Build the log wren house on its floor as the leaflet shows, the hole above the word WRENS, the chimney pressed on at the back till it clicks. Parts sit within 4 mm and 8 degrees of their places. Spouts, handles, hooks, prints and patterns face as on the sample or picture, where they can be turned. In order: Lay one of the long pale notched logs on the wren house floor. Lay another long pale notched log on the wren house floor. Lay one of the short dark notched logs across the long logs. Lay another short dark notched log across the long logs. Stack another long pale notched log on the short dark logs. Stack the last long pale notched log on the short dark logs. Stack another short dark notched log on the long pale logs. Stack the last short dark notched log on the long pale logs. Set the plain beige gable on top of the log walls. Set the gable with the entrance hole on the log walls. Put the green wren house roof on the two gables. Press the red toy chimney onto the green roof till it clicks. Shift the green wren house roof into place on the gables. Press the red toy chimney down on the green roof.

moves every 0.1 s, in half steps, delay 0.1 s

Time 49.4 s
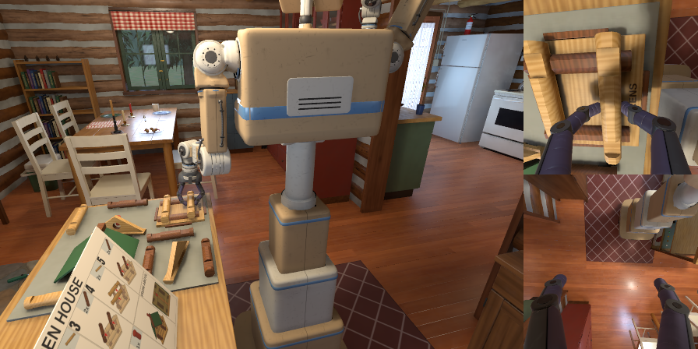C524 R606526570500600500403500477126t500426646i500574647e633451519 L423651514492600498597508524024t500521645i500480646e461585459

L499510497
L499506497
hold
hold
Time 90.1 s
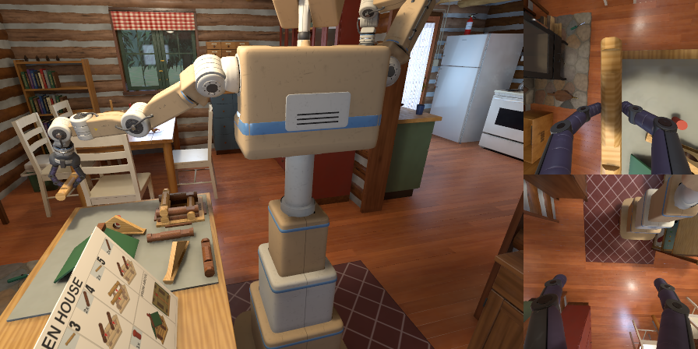C524 R606534570500600500403500477126t500426646i500574647e632459518 L315618493471594518592522533024t500522645i500481645e399556482

R502466497e496454502 L502464497e498452499
R504478498e500464504 L504474498e498458499
R504490498 L503486499
hold
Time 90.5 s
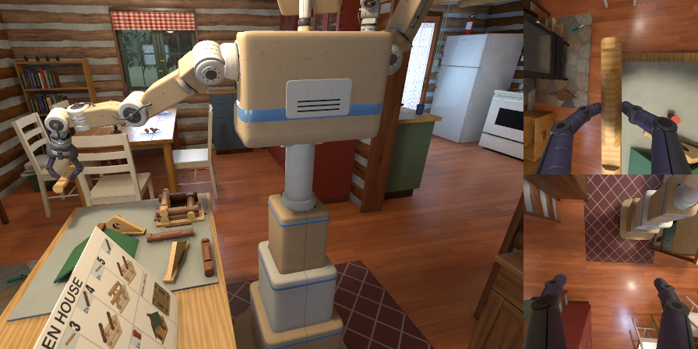C524 R606527570500600500403500476126t500426646i500574647e633451519 L315610493471594518592522533024t500522645i500481645e399547481

hold
hold
hold
L512502500
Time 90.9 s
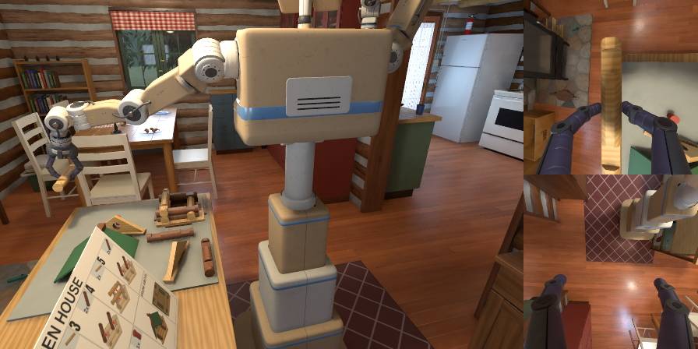C524 R606526570500600500403500477126t500426646i500574647e633451519 L315610493471594518592522533024t500522645i500481645e399546481

L527506503
L551512509499502502500
L573518516
L599526523
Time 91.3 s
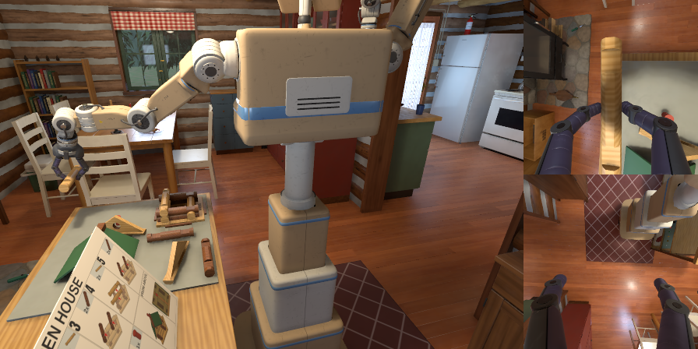C524 R606526570500600500403500477126t500426646i500574647e633451519 L322612494471594518592523532024t500522645i500481645e404554484

L612528525
L620532525
R502502497 L624534525500500500500
L626534526
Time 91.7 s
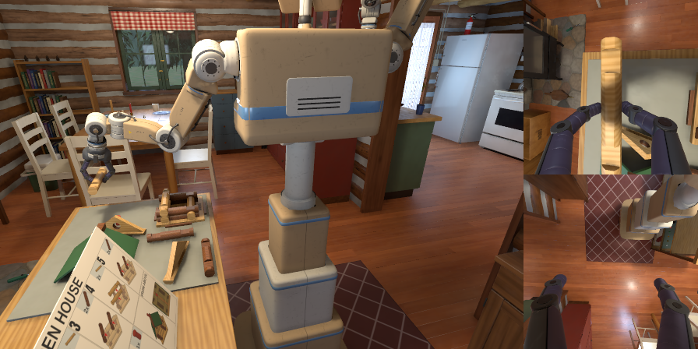C524 R606526570500600500403500477126t500426646i500574647e633451519 L344617499470594517592523532024t500522645i500481645e423572485

L625534528497500501500t500477490i500530486
L625534528
L623534527497502501500
L620534527
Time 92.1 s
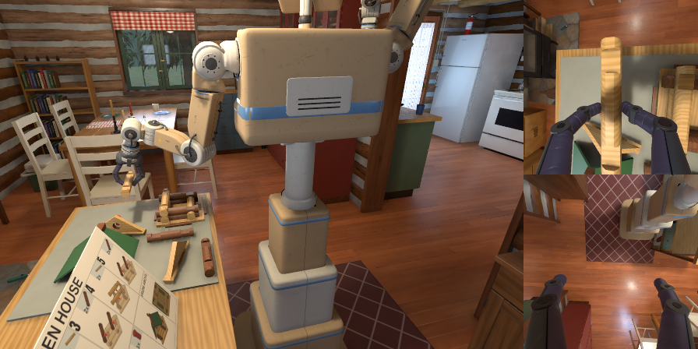C524 R606526570500600500403500477126t500426646i500574647e633451519 L369623505469594516591525532024t500522645i500481645e445582478

L620536527497502501500
L621536526
L618534523497502501500
L620534520500504500500
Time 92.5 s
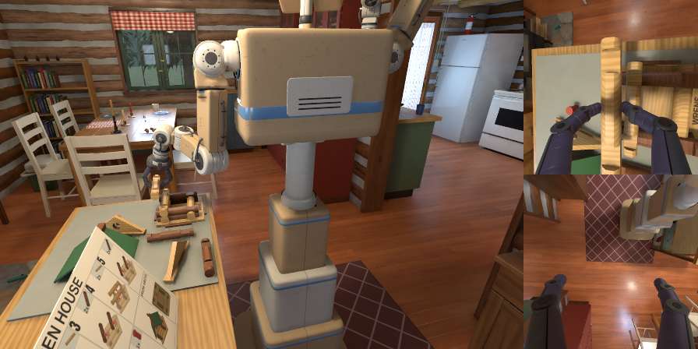C524 R606526570500600500403500477126t500426646i500574647e633451519 L394630511468594514591527531024t500522645i500481645e458585462

L615534510502504501500
L605532503503506499500
L585528493503506499500
L556522493504506498500
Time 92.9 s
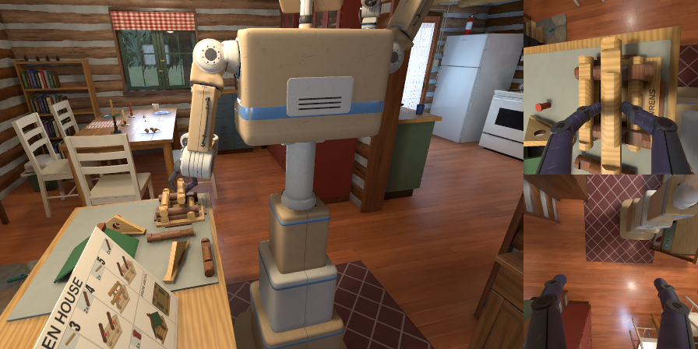C524 R606526570500600500403500477126t500426646i500574647e633451519 L416635513467593516592528528024t500522645i500481645e451581447

R499502497 L532518494e539500487
L512512496503502499500e529502495
Le506500499
hold
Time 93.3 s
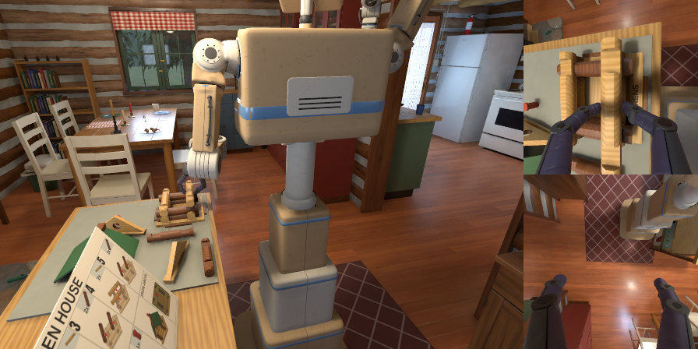C524 R606527570500600500403500477126t500426646i500574647e633451519 L423638513468593518592527527024t500522645i500481645e456581444

hold
hold
hold
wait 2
L494514501
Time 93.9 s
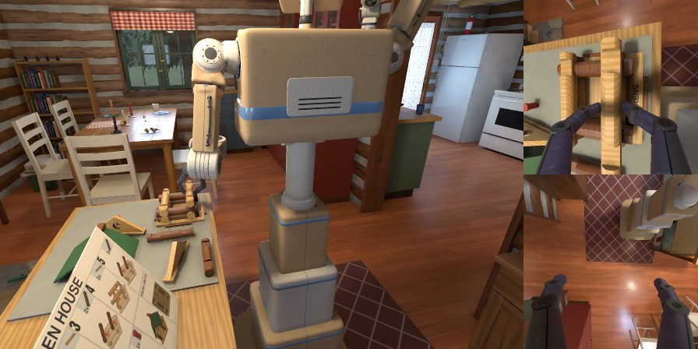C524 R606526570500600500403500477126t500426646i500574647e633451519 L423638513468593518593527527024t500522645i500481645e456581444

L493524503499500497500
L494526501
L497524498
L498522496
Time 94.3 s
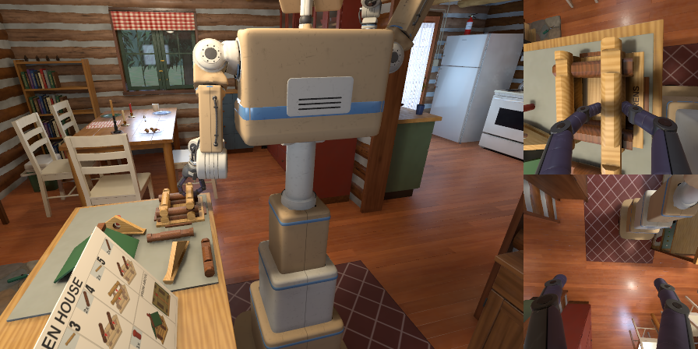C524 R606526570500600500403500477126t500426646i500574647e633451519 L422641514469593518593526526024t500522645i500481645e463582445

L499520497
L499518497
L499516497
L499512497
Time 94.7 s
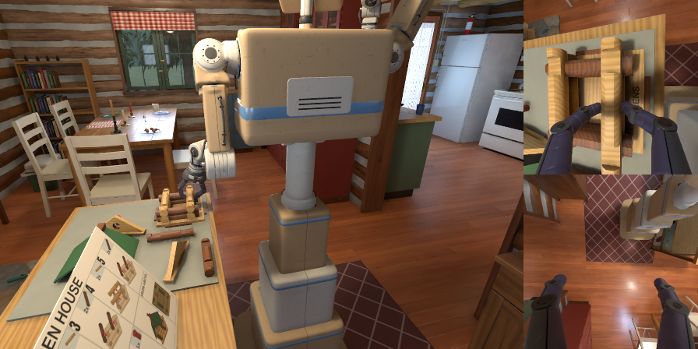C524 R606526570500600500403500477126t500426646i500574647e633451519 L423644514469593518593526526024t500522645i500481645e467582446

hold
hold
hold
hold
Lt500488496i500517495
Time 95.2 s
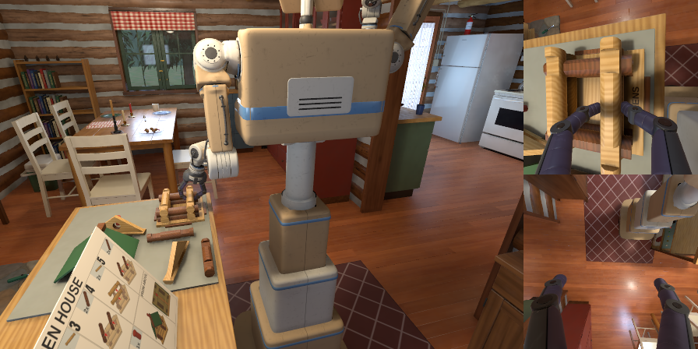C524 R606527570500600500403500477126t500426646i500574647e633451519 L423645514469593518593526527024t500521644i500480646e468582446

L498506496t500500501i500501500
Lt500502500i500498500
Lt500504500i500497499
Lt500510500i500491500
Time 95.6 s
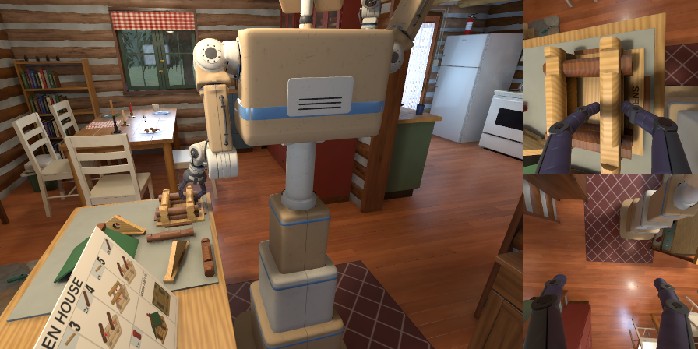C524 R606527570500600500403500477126t500426646i500574647e633451519 L423645514469593518593526527030t500523645i500477646e469582446

L497502498t500511501i500489500
L497492498t500507501i500492501
L497480498
L492464497497500498500
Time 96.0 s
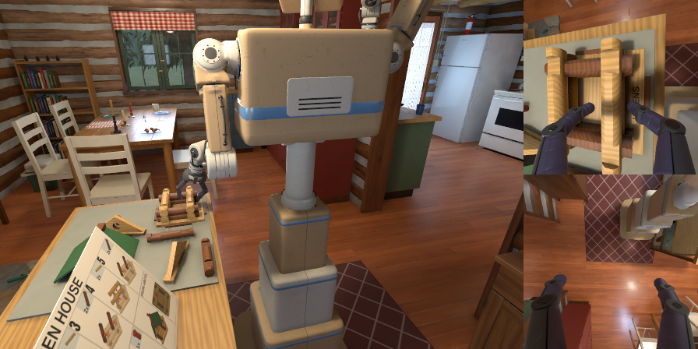C524 R606526570500600500403500477126t500426646i500574647e633451519 L422644514469593518593526526048t500533646i500468647e468582446

L485454490492500490500
L468454472484500480500
L451458454479498470500
L441466429481498466500
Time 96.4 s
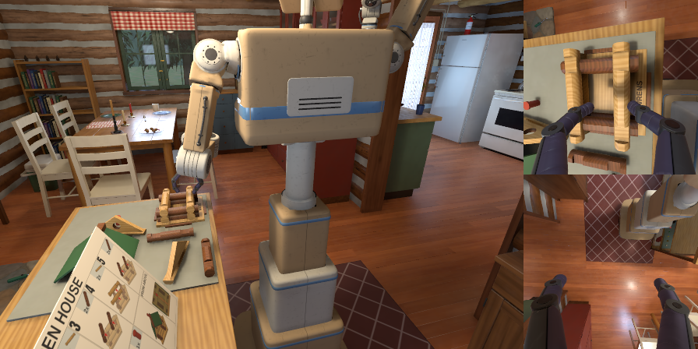C524 R606526570500600500403500477126t500426646i500574647e633451519 L419634510477597511595520525049t500533646i500467647e448581446

L443476407488500466500e510500492
L454488387495502471500e534502484
L464498382498502477500e540502485
L475506377498500484500e542500482
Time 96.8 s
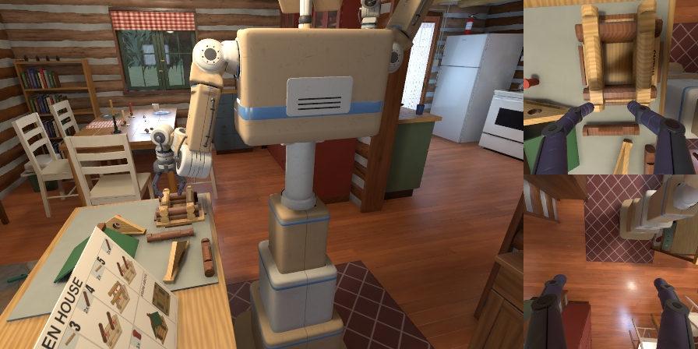C524 R606526570500600500403500477126t500426646i500574647e633451519 L408629489500600505597499523049t500533646i500467647e451581445

L485512372497500491500
L497514375494500494500
L506514373e545494481
L516514372494500498500e551496487
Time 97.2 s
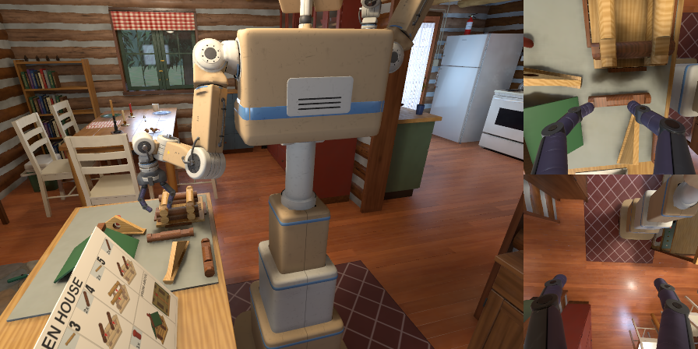C524 R606526570500600500403500477126t500426646i500574647e633451519 L407631467505600504597494523049t500533646i500467647e457580442

L527514377494500498500e546494487
L533510381495500497500
L540506386495500497500
L542504401496498495500e533494493
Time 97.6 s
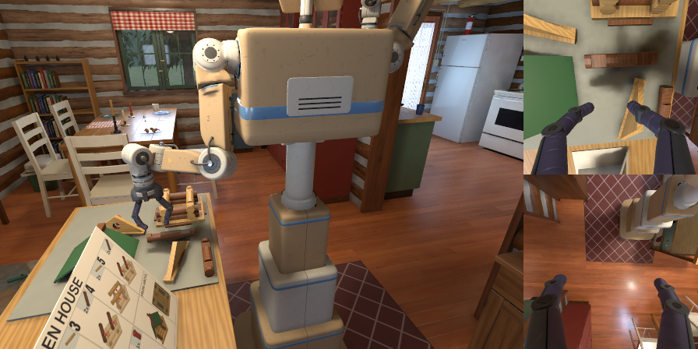C524 R606526570500600500403500477126t500426646i500574647e633451520 L412632443507600502597493524049t500533646i500467647e467580441

L537504419e527496498
L527506446498498496500e517498496
L518508469499500497500
L510506485499500497500
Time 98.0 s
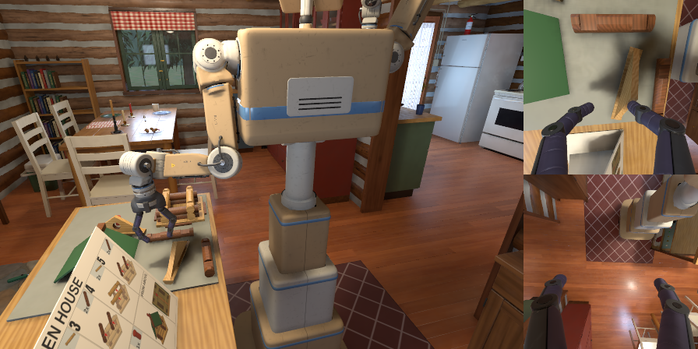C524 R606526570500600500403500477126t500426646i500574647e633451520 L419633429509600502596491525049t500533646i500467647e472580441

hold
hold
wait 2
L499504497
L497506498
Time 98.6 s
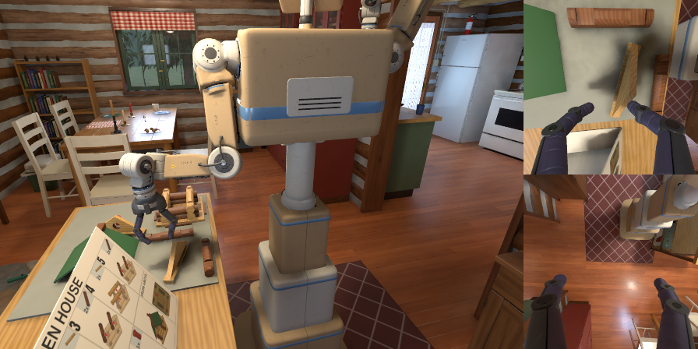C524 R606526570500600500403500477126t500426646i500574647e633451519 L420633428510600501596490525049t500533646i500467647e472580441

hold
hold
L498504499
hold
hold
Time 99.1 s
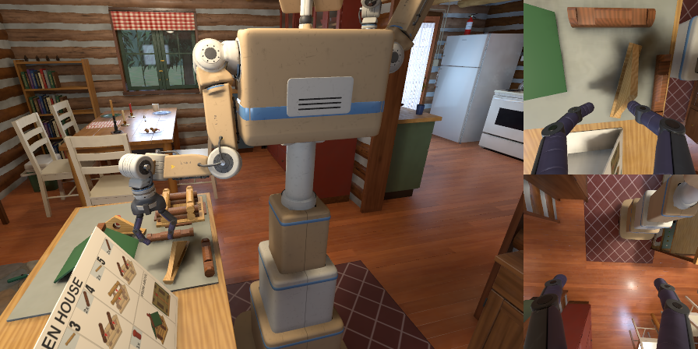C524 R606526570500600500403500477126t500426646i500574647e633451519 L420633428510599501596490525049t500533646i500467647e472580442

B500494500
B500483500
B499469500
B499458501
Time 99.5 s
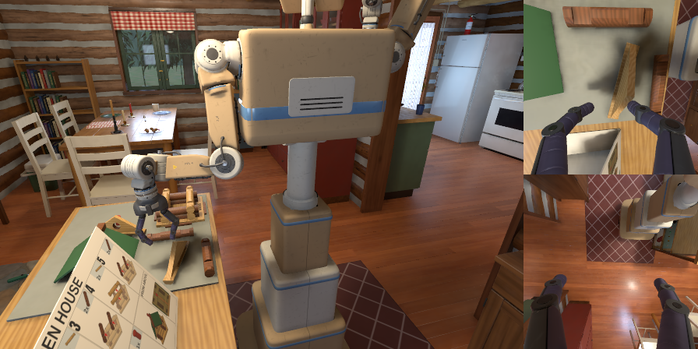C524 R608526571500600500403500476126t500426646i500574647e635451520 L423634429510599501596490525049t500533646i500467647e474580442

B499451501
B499448501
B499452500
B499459500
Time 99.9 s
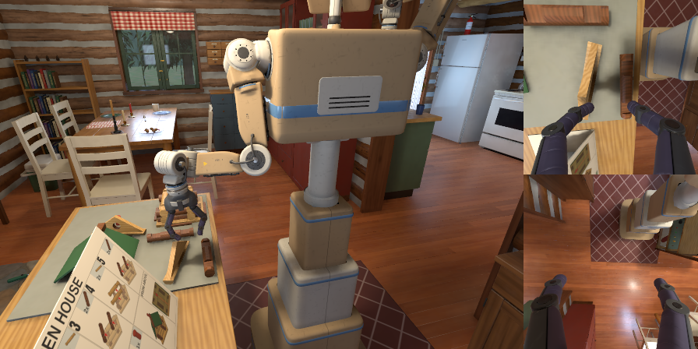C524 R630527576499600500403499476126t500426646i500574647e654451524 L444633433510600501596490525049t500533646i500467647e493580446

B499472500
B499487501
hold
hold
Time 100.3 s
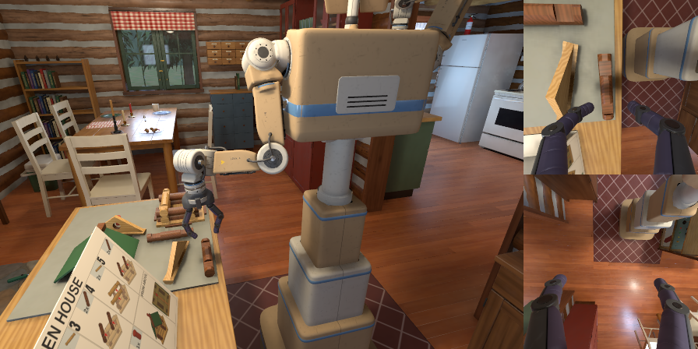C524 R640527578500600500403499476126t500426646i500574647e665450527 L453633435510600501596490525049t500533646i500467647e504580449

hold
hold
hold
hold
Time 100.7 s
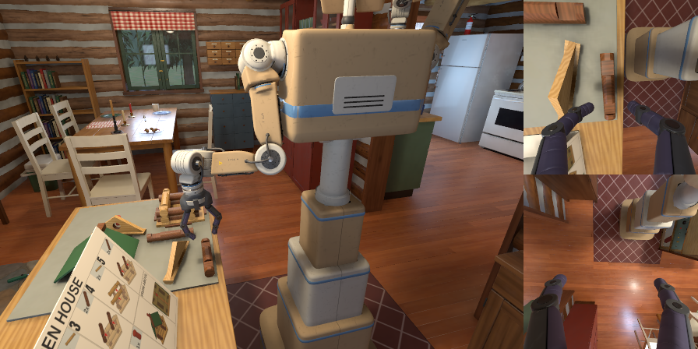C524 R639526577500600500403500476126t500426646i500574647e666451527 L453633435510600501596490525049t500533646i500467647e505580448

hold
hold
L498516499501500498500
L500528500
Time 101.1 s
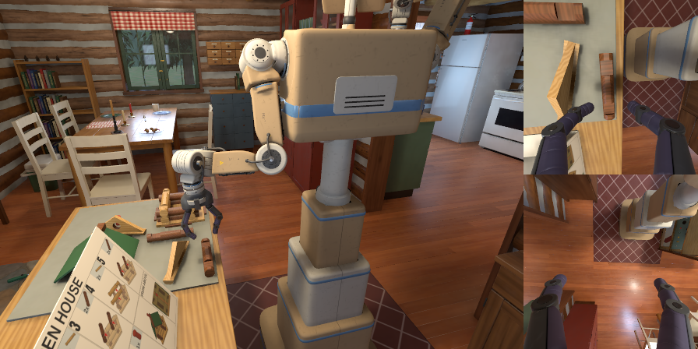C524 R639526577500600500403500476126t500426646i500574647e666451527 L453633435510599501596490525049t500533646i500467647e505580448

L501548498501500498500
L502562501502500497500
L500556500
L500542500
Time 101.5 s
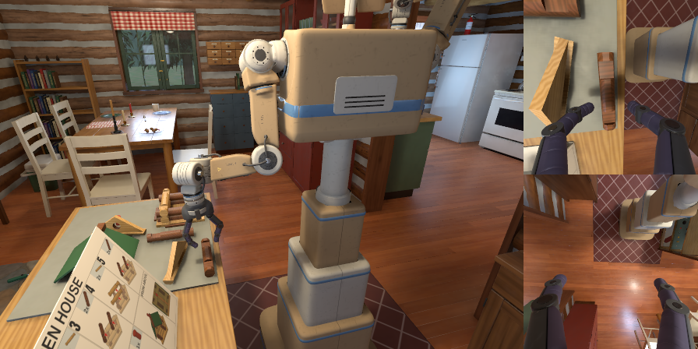C524 R639526577500600500403500476126t500426646i500574647e666451527 L453643435512599503596487525049t500533646i500467647e501582455

L499524497
hold
hold
hold
hold
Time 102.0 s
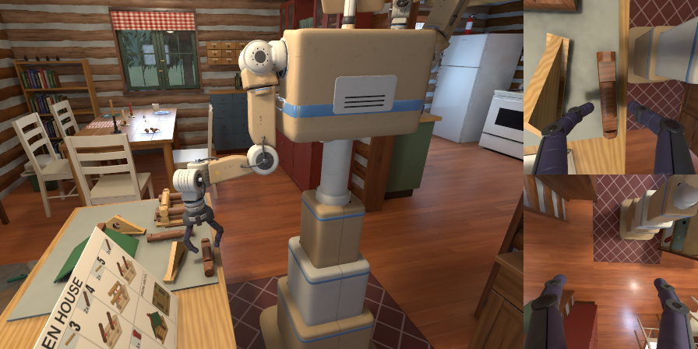C524 R639526578500600500403500476126t500426646i500574647e666451527 L453647435512599503596488525049t500533646i500467647e498584461

L499514497502500501500t500495500i500505500
L501524498
L500534500t500495500i500506500
L501538498t500495500i500506500
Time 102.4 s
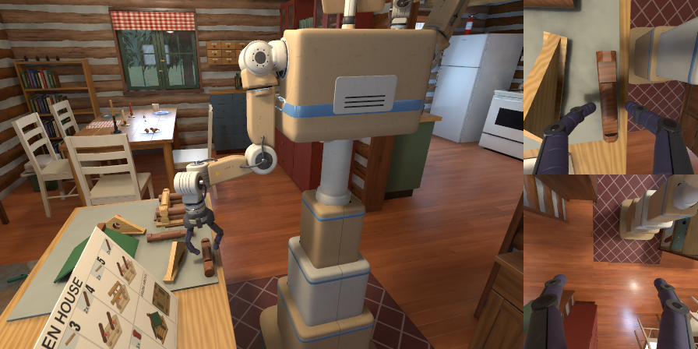C524 R639526577500600500403500476126t500426646i500574647e666451527 L453649435512599504596488525041t500529646i500471647e497584463

L499534497t500495500i500506500
L499526497t500495500i500506500
L501516498t500495500i500506500
Lt500495500i500506500
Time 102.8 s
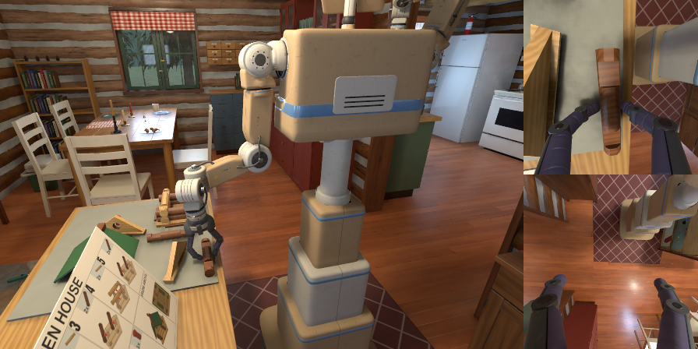C524 R638526578500600500403500476126t500426646i500574647e666451527 L453655435512599504596488525029t500523646i500477647e492585470

Lt500496499i500507498
Lt500487495i500520492
Lt500479490i500532484
Lt500477489i500534482
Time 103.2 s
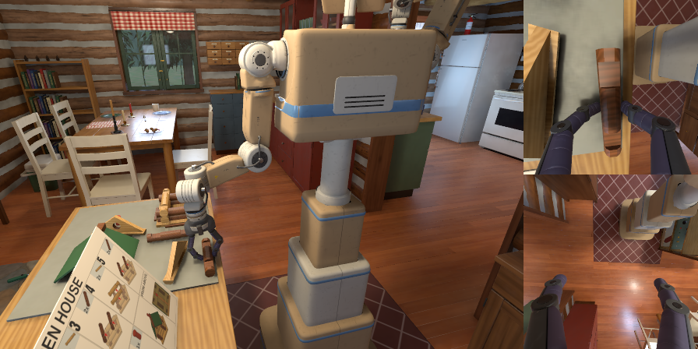C524 R639526578500600500403500476126t500426646i500574647e666451527 L453655435512599503596488525025t500521646i500479647e492585470

Lt500477490i500535482
L499504497
hold
L500494496
L499480497
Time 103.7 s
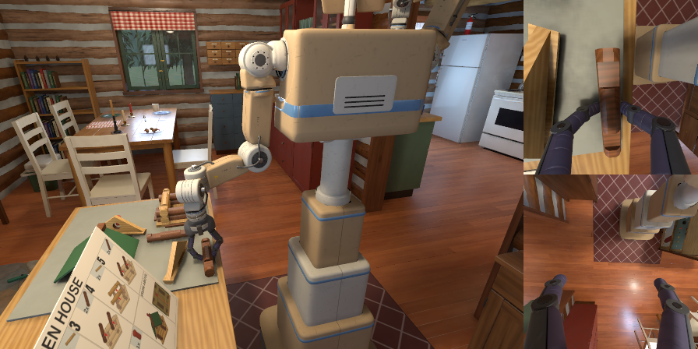C524 R639526578500600500403500476126t500426646i500574647e666451527 L453655435512599503596488525024t500520645i500480647e492585470

L498462503501506503500
L496448517502514504500
L490444541504530505500e548486433
L481450564505542503500e534486443
